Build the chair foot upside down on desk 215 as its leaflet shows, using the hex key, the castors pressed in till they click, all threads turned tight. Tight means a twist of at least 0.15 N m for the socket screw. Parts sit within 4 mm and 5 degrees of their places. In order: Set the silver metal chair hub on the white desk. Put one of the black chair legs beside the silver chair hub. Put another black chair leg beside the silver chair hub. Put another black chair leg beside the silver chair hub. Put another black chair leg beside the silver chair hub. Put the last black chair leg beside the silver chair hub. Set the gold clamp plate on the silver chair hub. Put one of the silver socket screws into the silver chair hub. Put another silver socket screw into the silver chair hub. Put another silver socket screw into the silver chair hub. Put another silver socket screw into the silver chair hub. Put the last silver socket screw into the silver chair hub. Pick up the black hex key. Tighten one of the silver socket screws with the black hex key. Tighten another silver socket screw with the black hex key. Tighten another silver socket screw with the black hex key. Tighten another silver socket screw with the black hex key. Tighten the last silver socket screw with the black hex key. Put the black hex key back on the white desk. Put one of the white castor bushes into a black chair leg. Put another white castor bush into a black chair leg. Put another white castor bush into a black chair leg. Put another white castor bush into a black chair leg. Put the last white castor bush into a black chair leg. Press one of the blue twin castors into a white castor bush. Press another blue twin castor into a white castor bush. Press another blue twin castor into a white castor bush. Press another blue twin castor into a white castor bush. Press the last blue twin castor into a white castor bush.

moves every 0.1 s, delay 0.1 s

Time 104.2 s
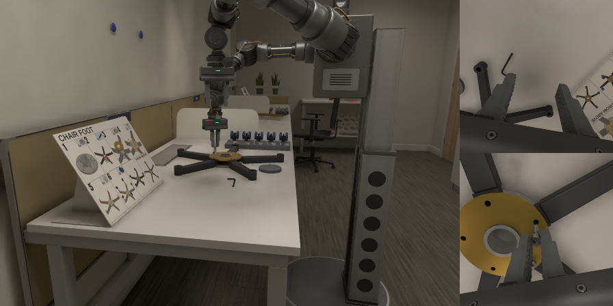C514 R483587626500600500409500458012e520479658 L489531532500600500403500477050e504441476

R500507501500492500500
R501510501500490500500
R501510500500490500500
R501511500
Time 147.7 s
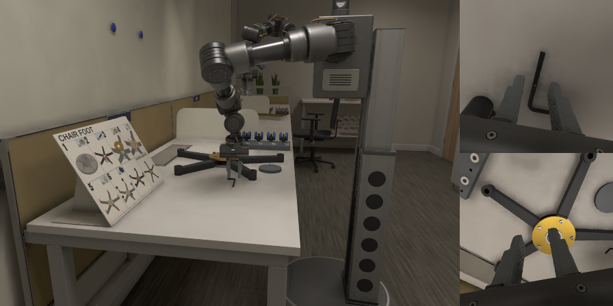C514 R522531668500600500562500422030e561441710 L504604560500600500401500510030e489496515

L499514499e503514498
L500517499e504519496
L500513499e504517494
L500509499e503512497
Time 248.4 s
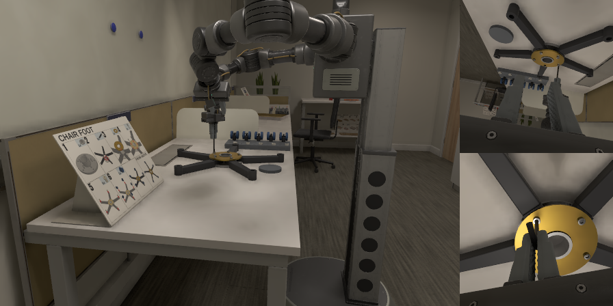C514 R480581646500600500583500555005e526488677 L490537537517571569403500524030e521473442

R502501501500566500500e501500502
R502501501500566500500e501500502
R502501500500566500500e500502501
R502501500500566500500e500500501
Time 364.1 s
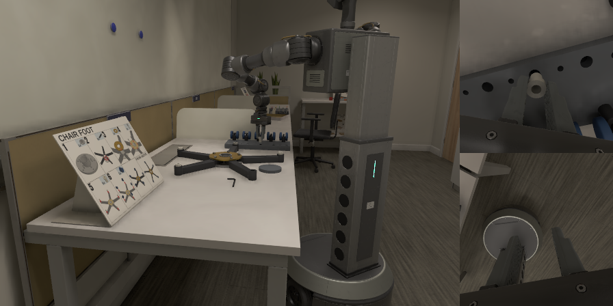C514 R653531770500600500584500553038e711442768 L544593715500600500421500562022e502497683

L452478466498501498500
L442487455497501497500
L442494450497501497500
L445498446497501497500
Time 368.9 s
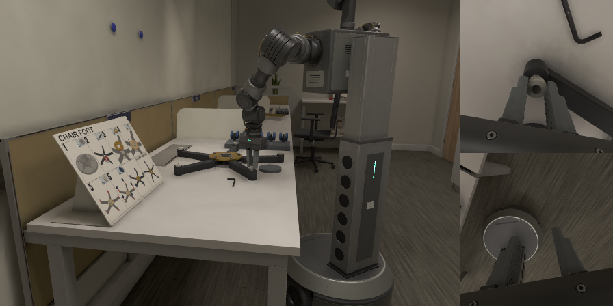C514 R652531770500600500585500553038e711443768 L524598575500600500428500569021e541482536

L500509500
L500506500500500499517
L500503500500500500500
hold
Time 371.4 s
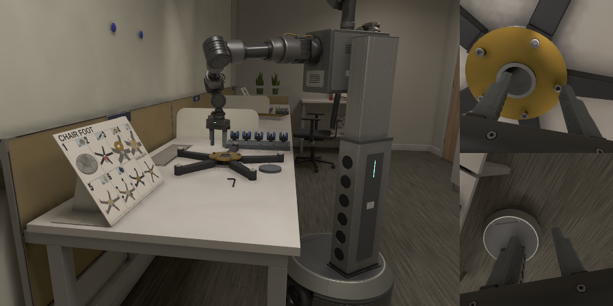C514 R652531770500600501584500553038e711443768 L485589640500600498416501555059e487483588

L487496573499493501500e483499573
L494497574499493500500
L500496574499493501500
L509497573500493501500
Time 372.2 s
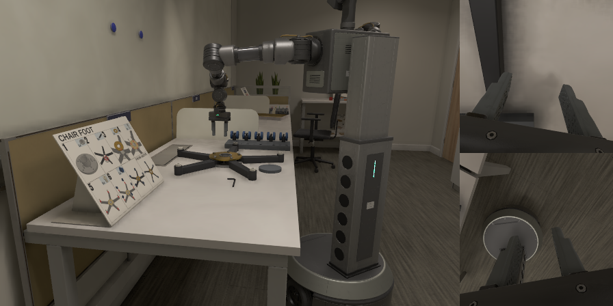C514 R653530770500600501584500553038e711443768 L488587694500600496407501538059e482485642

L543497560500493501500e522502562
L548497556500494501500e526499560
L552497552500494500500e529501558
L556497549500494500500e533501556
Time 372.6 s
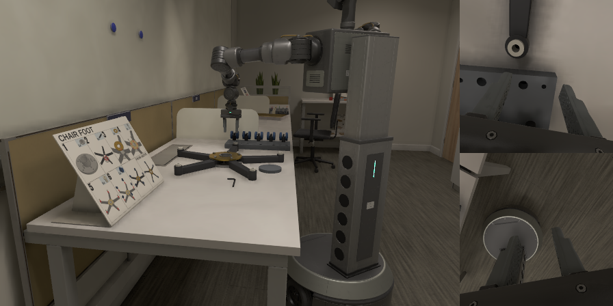C514 R653531770500600500584500553038e711443768 L504586717499600496404500529059e490486666

L559498546500494500500
L562497542499494500500
L562498538499494501500
L561497535500495501500e543502543
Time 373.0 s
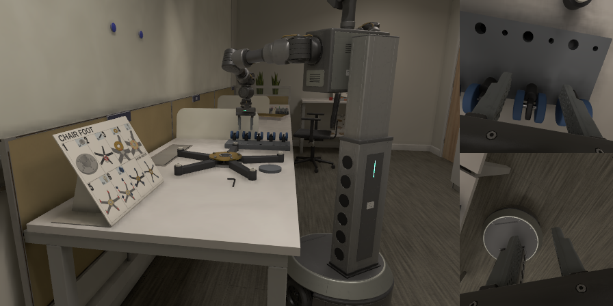C514 R653531770500600500584500553038e711442768 L526585733499600494402500521059e503487686

L557498530500496500500e541500537
L537499519e527499522
L516499508500499500500
hold
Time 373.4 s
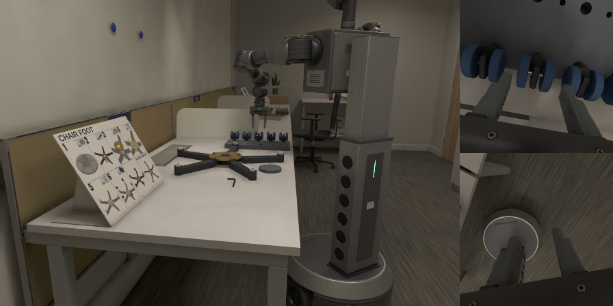C514 R653531770500600500584500553038e711443768 L545584743499600494401500517059e518488700

hold
hold
L500500500
L500501500
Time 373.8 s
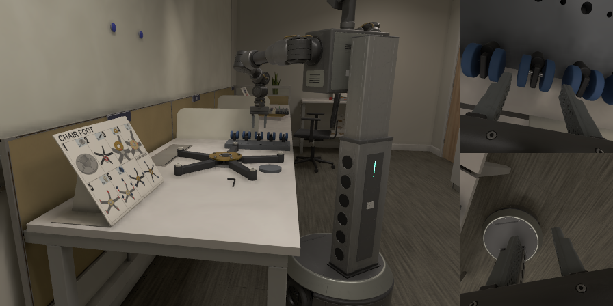C514 R652530770500600500584500554038e711442768 L545584743499600494401500517059e519488700

L500508500
L499517500
L499530499
L499537498
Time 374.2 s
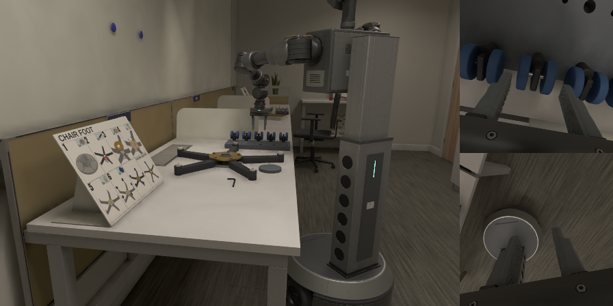C514 R653530770500600500584500553038e711443768 L545588743499600494401500517059e519490700

L500530498
L500516499
hold
hold
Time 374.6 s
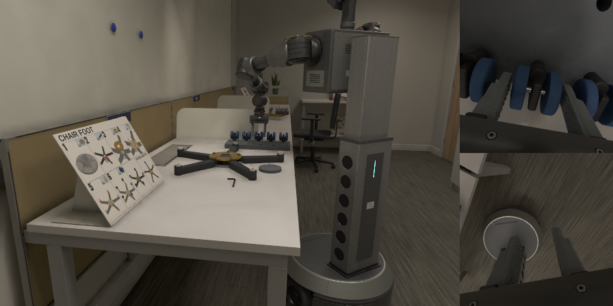C514 R653531770500600500584500553038e711443768 L544598743499600494401500517059e521497701

hold
L500499500500500500460
L500500500500500500460
L500500500500500500460
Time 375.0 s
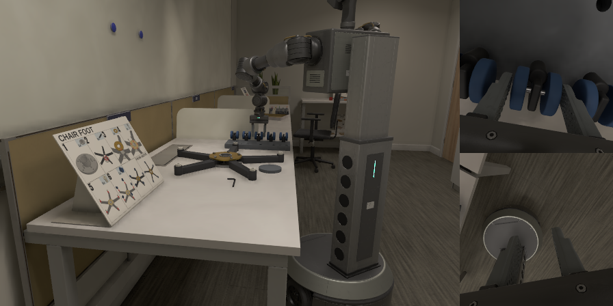C514 R653531770500600500584500553038e711443768 L544598743499600494401500517052e521498700

L500500500500500500490
L500500500500500500490
L500500500500500500490
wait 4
L500485500
L500471499
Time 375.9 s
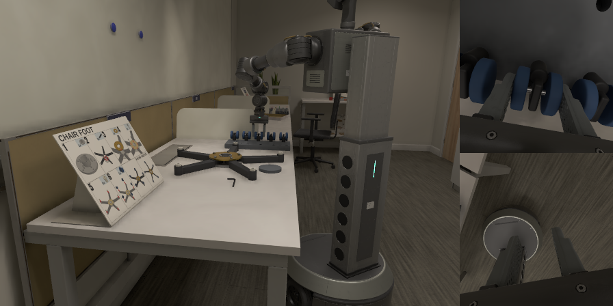C514 R653531770500600500584500553038e711443768 L544598743499600494401500517051e521498701

L496460494500502500500e485469494
L491461484500506500500
L480467466500513499500
L469478449500520498500
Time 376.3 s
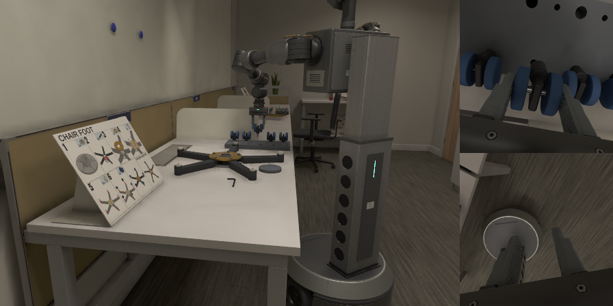C514 R653531770500600500584500553038e711442768 L543584740498600495402499522051e516488698

L461488437499525498500
L458495434500527498500
L459499432499528499500e457492438
L459500433500527499500e461492434
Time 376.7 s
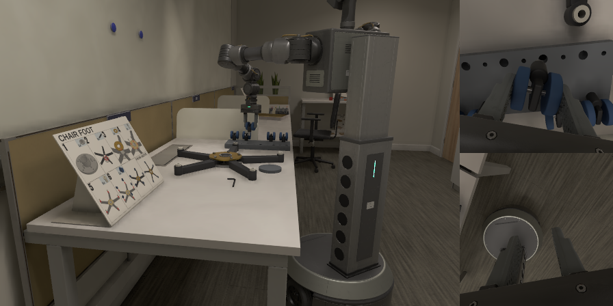C514 R652531770500600500584500554038e711442768 L528579717499600496414501551051e499482681

L460500434500527499500e467492433
L460500434500527498500e471493429
L460500434500527498500
L459500433500527499500
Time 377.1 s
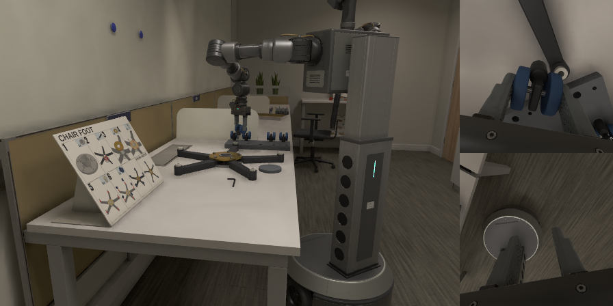C514 R653531770500600500585500553038e711443768 L513579692499600496438503578051e485480655

L460500434500527499500
L460499434500527500500
L460499434500527500500
L460500434501527500500
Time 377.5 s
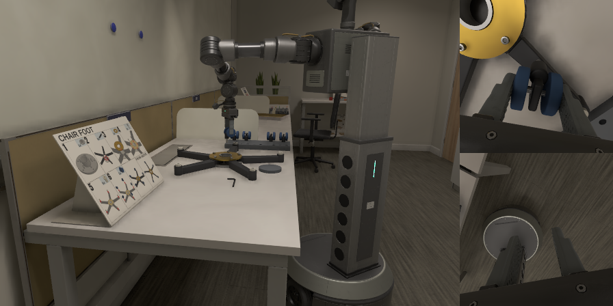C514 R653531770500600500584500553038e711443768 L497579667499600497469503595051e480479624

L460500434500527499500
L460500434500527499500
L460500434500528500500
L459500434501528500500
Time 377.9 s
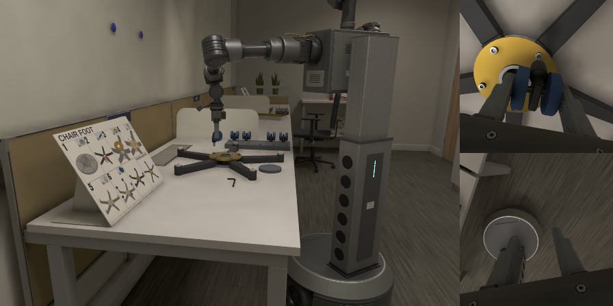C514 R652530770500600500584500553038e711443768 L482579642500600498503502600051e485481594

L459500433501528500500
L460499434500527500500
L460500434500527500500
L460500436500527500500e516501478
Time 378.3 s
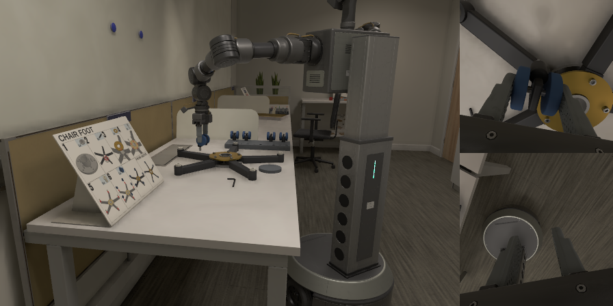C514 R653530770500600500584500553038e711443768 L467579617500600499538501593051e495483574

L460500437500527501500
L463501440501526501500
L470505451500521501500
L478507465500515500500
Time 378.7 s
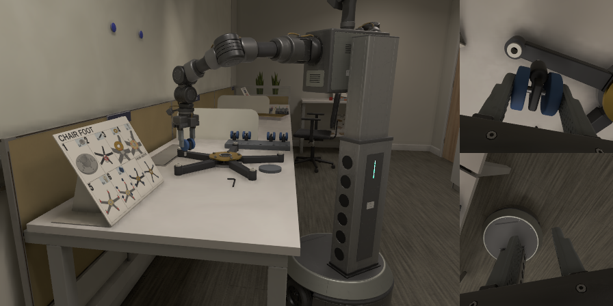C514 R653530770500600500584500553038e711442768 L452580594500600500566499575051e499483567

L488506483
L495502494500504500500
L499500500500501501500
hold
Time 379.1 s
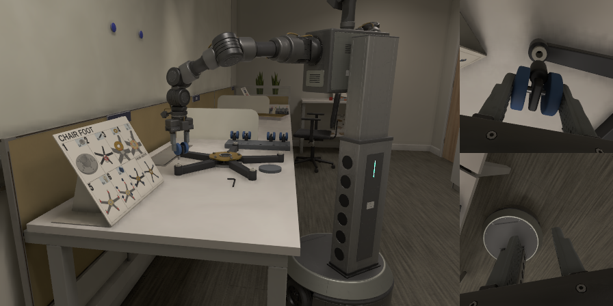C514 R652531770500600500584500553038e711442768 L448582587500600500574499568051e498482569

hold
L498507503
L495514505500500499500
L496516506
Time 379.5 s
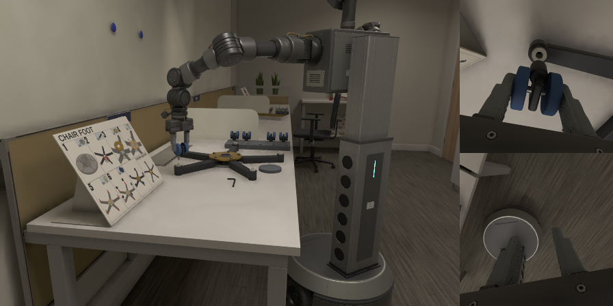C514 R653530770500600500584500553038e711442768 L448583587500600501574500568051e498482569

L498512503
L500509501
L501507499
hold
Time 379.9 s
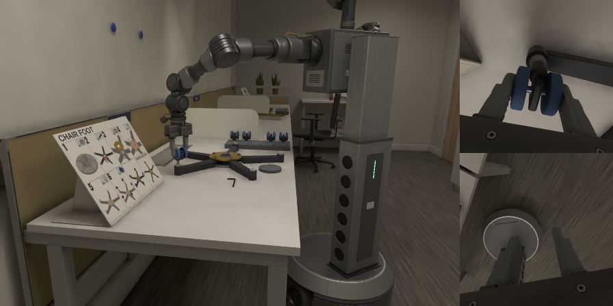C514 R652531770500600500584500553038e711442768 L447588589501600500574499568051e495483573

hold
L500500501
hold
hold
hold
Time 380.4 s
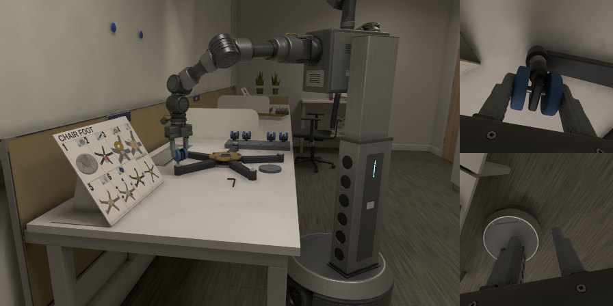C514 R652531770500600500584500553038e711442768 L447589589501600500574499568051e495483574

L500505500
L500511500
L500513500
L500511500
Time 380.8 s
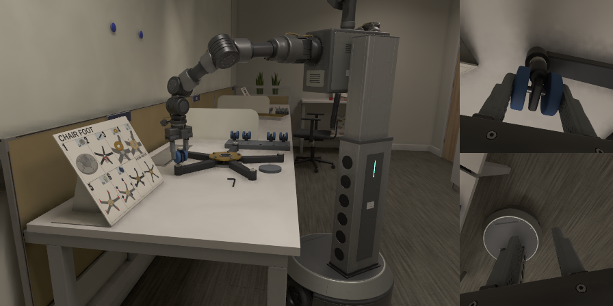C514 R653530770500600500584500553038e711442768 L447592588501600500574500568051e494483575

L500510500
L500512500
L500512500
L500510500
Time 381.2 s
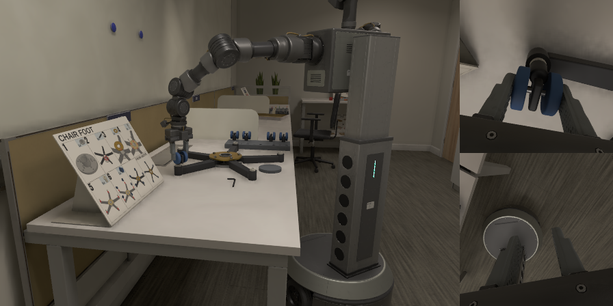C514 R653531770500600500584500554038e711442768 L447592588500600501573500568051e493483577

L501506500
L501502500
L501499500
L501498500
hold
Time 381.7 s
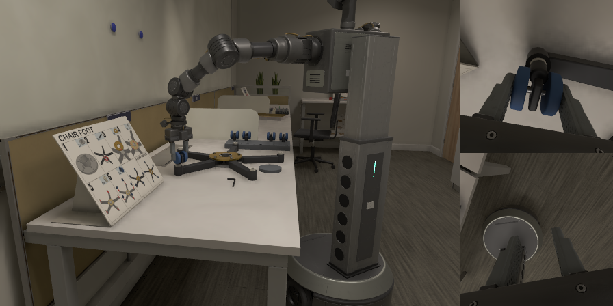C514 R653531770500600500584500553038e711443768 L447592588500600500573500568051e494483575

hold
hold
L500498501500501499514
hold
hold
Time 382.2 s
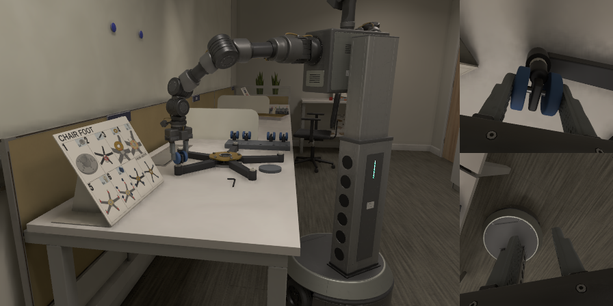C514 R652530770500600500585500553038e711442768 L447592588500600500573500568051e494483575

L501499500500500500500
L500491500
L500474500
L502466502500499500500
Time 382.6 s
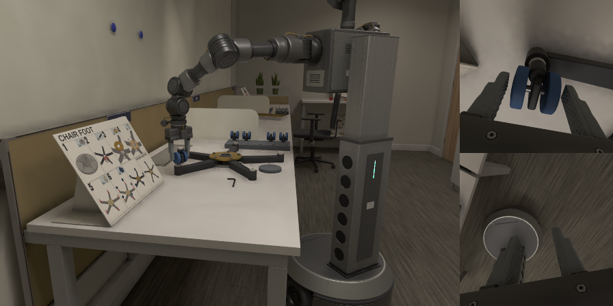C514 R653531770500600500584500553038e711442768 L447591589501600500574499567065e494483575

L506472508500497500500
L512485522499491500494
L520493541499483500500
L527498557499477500500
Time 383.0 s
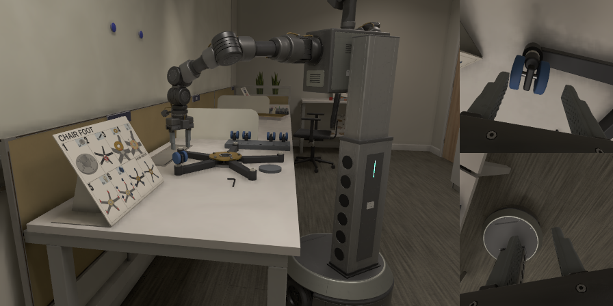C514 R653530770500600500584500553038e711442768 L449581592500600500571500571065e497481570

L531500564500475500500
L533501565500474500500
L534501565499474500500
L533501564499473500500
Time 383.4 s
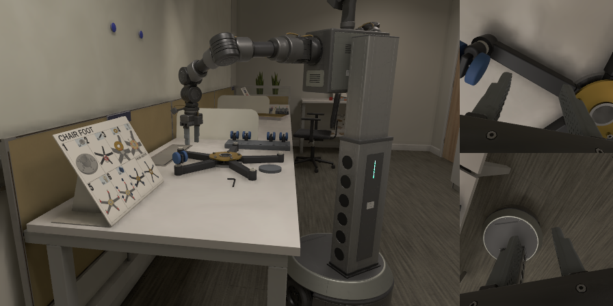C514 R653530770500600500584500553038e711442768 L459580614500600499546501589059e494482574

L532502565500473500500
L532502565500473500500
L533502566500473500500
L533502565500474500500
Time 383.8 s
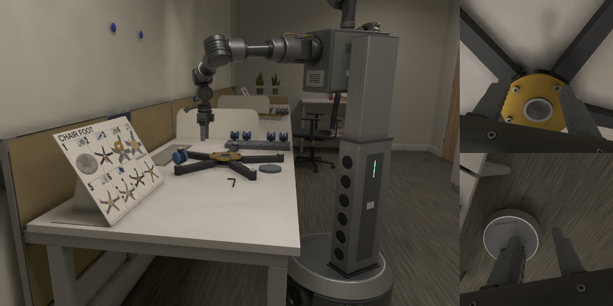C514 R652530770500600500584500553038e711442768 L472581638499600498513502599059e487482589

L533502565500474500500
L532502564499473500500e488503566
L532501565499473501500e492502570
L532501565500473501500e497503572
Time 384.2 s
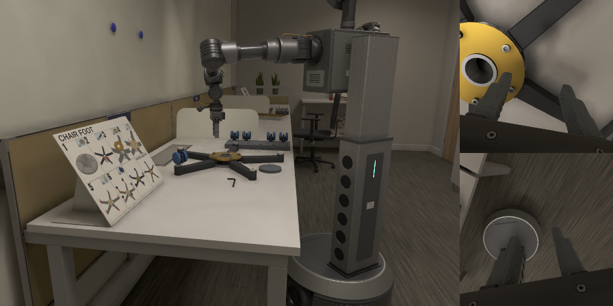C514 R653530770500600501584500553038e711442768 L484582663500600497479502598059e481484612

L533502565500474501500e502504571
L532502565500474501500
L532501565500473501500
L533502564500473501500
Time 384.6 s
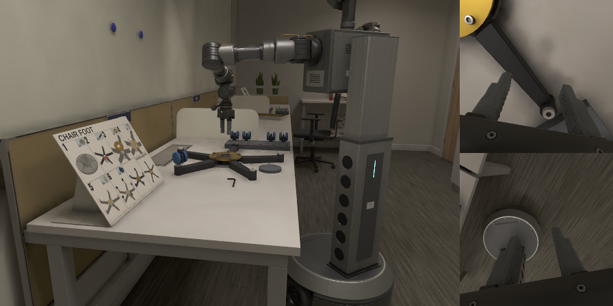C514 R653531770500600500584500553038e711442768 L496582687499600497447502585059e481485639

L533502565500473501500
L533502565500474501500
L533502565499474501500e533503566
L532501564500474501500e537497565
